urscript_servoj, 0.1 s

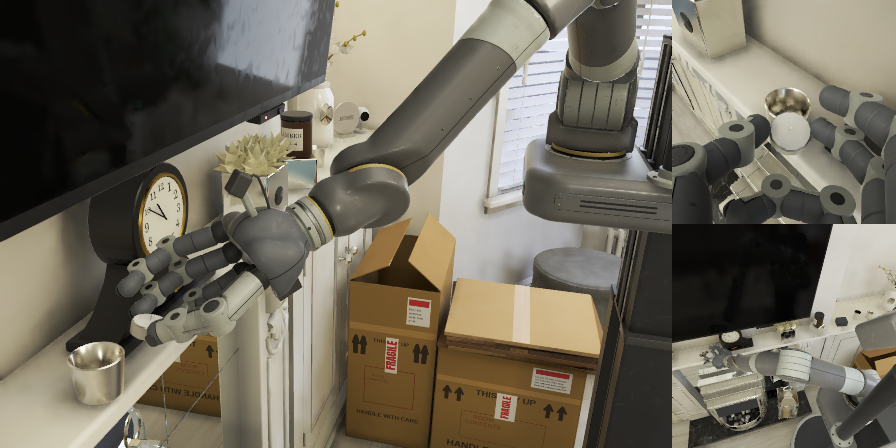R joints -83 52 -32 95 20 -28 114, 530 687 1165, 65 64 -40, 71 -71 1, 34, tips 0 -24 176, 30 37 179, 0 33 180, -30 -25 119. Torso joints 938. Camera 195 1231 1504, 24 -90 -35, -96 -27 2
servoj([-1.4568, 0.9092, -0.5565, 1.6522, 0.3501, -0.4845, 1.9901])
rq_move(199)
set_thumb([0.000, -0.024, 0.176])
set_index([0.030, 0.037, 0.179])
set_middle([0.000, 0.033, 0.180])
set_ring([-0.030, -0.025, 0.119])
set_torso([0.938])

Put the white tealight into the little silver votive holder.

servoj([-1.4351, 0.9219, -0.5449, 1.6173, 0.3337, -0.4690, 1.9871])
rq_move(223)
set_thumb([0.000, -0.020, 0.175])
set_index([0.030, 0.037, 0.178])
set_middle([0.000, 0.028, 0.180])
set_ring([-0.030, -0.025, 0.120])
